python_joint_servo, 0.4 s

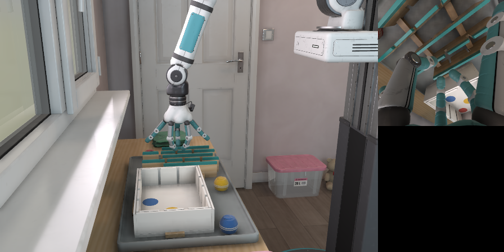R joints 2 64 95 0 21 -99, 575 -13 850, 0 0 -100, -13 99 0, 32, tips 0 -24 146, 108 -35 133, 14 19 146, -14 19 146, -111 -36 131. Torso joints 877. Base. Camera 512 1178 1256, 2 -96 -27, -100 -2 -1
arm.servo_j([0.027, 1.111, 1.665, -0.003, 0.368, -1.722])
arm.gripper.move(0.032)
arm.move_thumb(0.000, -0.024, 0.146)
arm.move_index(0.108, -0.035, 0.133)
arm.move_middle(0.014, 0.019, 0.146)
arm.move_ring(-0.014, 0.019, 0.146)
arm.move_little(-0.111, -0.036, 0.131)
torso.move(0.877)
base.move(0.000, 0.000, 0.000)

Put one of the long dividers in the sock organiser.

arm.servo_j([0.027, 1.150, 1.640, -0.004, 0.350, -1.721])
arm.move_index(0.113, -0.036, 0.129)
arm.move_middle(0.014, 0.020, 0.146)
arm.move_ring(-0.014, 0.020, 0.146)
arm.move_little(-0.114, -0.037, 0.128)
